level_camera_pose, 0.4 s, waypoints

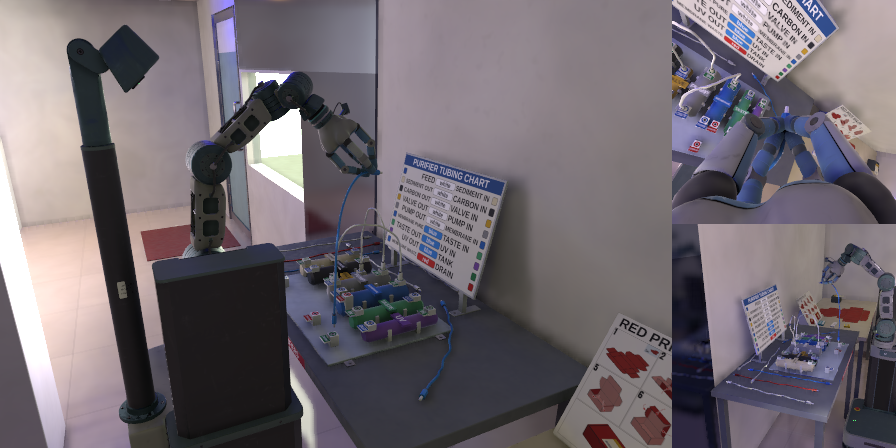R 77 258 1227, 67 74 9, 20 -7 -98, 4, tips 0 -9 158, 11 0 159, 0 14 158, -13 0 159. Base. Camera 728, -1 32 95, 100 2 0
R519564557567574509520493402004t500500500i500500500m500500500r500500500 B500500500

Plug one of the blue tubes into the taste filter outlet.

R519564556567574508521491403000t500508496i490500495m500491496r511500495
